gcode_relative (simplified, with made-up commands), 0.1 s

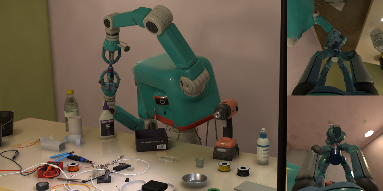R 335 -110 886, 8 43 90, 57 72 -40, 21, tips 0 -16 123, 18 0 123, 0 19 122, -17 0 123. L 340 -80 946, -7 -43 -90, 26 86 -43, 10, tips 0 10 121, 11 0 123, 0 -13 123, -12 0 122. Camera 1139 1988 1238, -41 -89 -21, -90 43 -4

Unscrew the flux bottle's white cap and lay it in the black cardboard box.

T1 G91 G1 X0.0 Y0.0 Z0.0 A0.0 B0.0 C0.0 S6.9
T2 G91 G1 X0.4 Y7.8 Z8.6 A0.0 B0.0 C-1.3 S0.0
